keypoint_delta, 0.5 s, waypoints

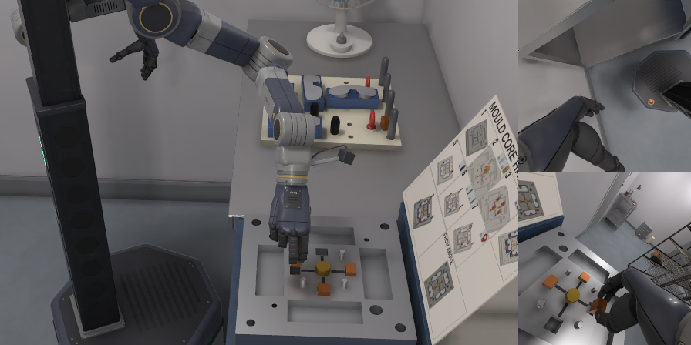R 86 982 1005, 0 100 0, -4 0 -100, 19, tips 14 28 124, 24 62 126, 6 63 125, -10 42 56, -22 41 51. L -354 1023 1782, -67 73 -13, -65 -66 -37, 96, tips 15 12 123, 21 -106 124, 4 -106 125, -13 -107 122, -28 -104 102. Base. Camera 1087, 1 62 79, 100 -1 0

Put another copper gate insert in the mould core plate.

R499505499498501485499501514t502518495i499490497m500493497r500500500l501499501 L500500500499500500500500500 B500500500
